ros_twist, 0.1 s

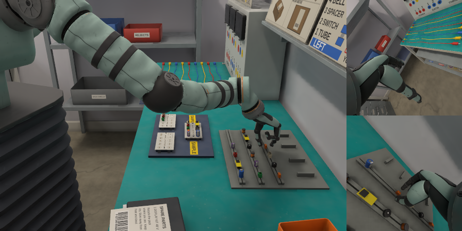R 374 -683 33, 0 0 -100, 36 -93 0, 11, tips 13 22 104, 13 56 106, 6 36 62. L 554 82 255, 0 0 -100, -100 0 0, 81, tips 13 10 103, 18 -89 104, 3 -89 105. Base. Camera -493 -743 511, 84 35 -42, 38 -92 -2

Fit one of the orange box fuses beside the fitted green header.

right_twist: {linear: {x: 0.000, y: -0.003, z: -0.028}, angular: {x: 0.00, y: 0.00, z: 0.00}}
right_gripper: {position: 0.011}
right_thumb: {thumb_x: 0.000, thumb_y: 0.000, thumb_z: 0.000}
right_index: {index_x: 0.000, index_y: 0.000, index_z: 0.000}
right_middle: {middle_x: 0.000, middle_y: 0.000, middle_z: 0.000}
left_twist: {linear: {x: 0.000, y: 0.000, z: 0.000}, angular: {x: 0.00, y: 0.00, z: 0.00}}
left_gripper: {position: 0.081}
left_thumb: {thumb_x: 0.000, thumb_y: 0.000, thumb_z: 0.000}
left_index: {index_x: 0.000, index_y: 0.000, index_z: 0.000}
left_middle: {middle_x: 0.000, middle_y: 0.000, middle_z: 0.000}
cmd_vel: {linear: {x: 0.000, y: 0.000}, angular: {z: 0.00}}
